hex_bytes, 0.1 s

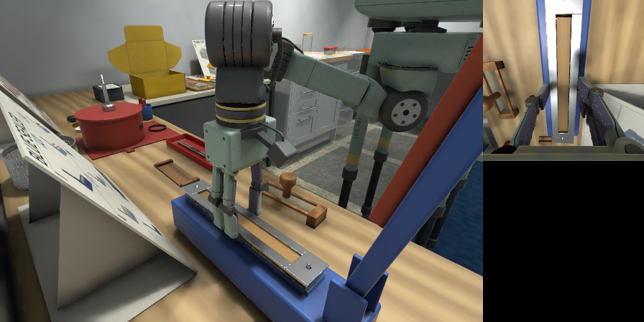R -1 255 326, 0 100 0, -74 0 -67, 48. Base. Camera 1161, 0 46 89, 100 0 0

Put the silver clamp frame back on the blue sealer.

80080081A800800800A18800800800
